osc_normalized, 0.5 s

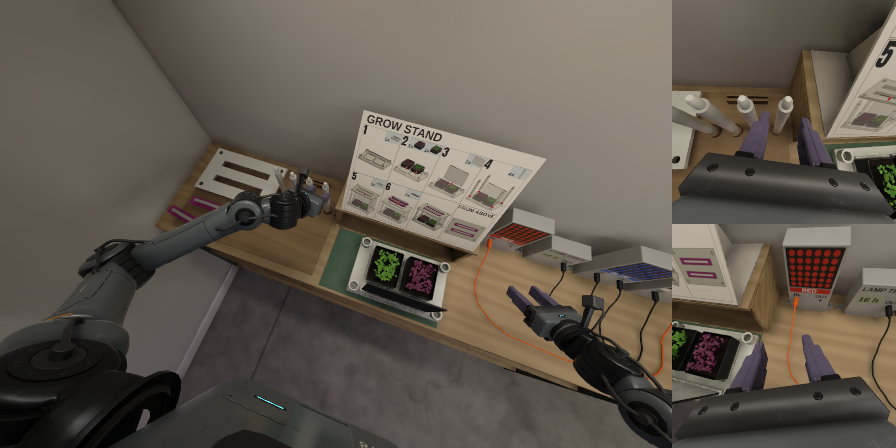R 437 -428 205, 66 24 -71, 34 -94 0, 50. L 529 189 200, 70 -12 -71, -17 -98 0, 40. Base. Head 20 69. Camera 213 19 854, 34 12 -93, 34 -94 0

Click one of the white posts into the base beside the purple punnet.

[0.000, 0.000, 0.000, 0.000, 0.000, 0.000, -0.06, 0.178, -0.040, -0.115, 0.000, 0.000, 0.000, 0.14, 0.000, 0.000, 0.000, 0.000, 0.000]
